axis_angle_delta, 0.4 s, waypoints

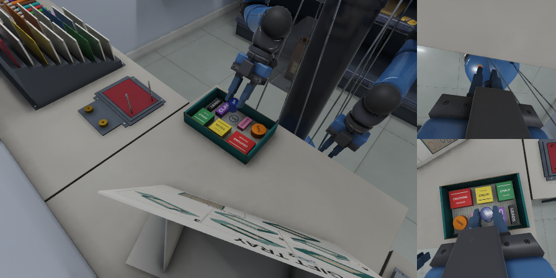R 350 -112 887, 56 -6 -82, -4 -100 4, 29. L 234 173 761, 16 -14 -98, -7 -99 13, 19. Base. Camera 818 134 1384, -50 -35 -79, -62 79 4

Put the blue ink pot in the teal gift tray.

right position: -1.5 0.3 -0.2; rotation: -0.51 0.80 -0.31 0.1; gripper: 2.6
left position: 0.1 0.0 0.0
base: 0.0 0.0 0.0
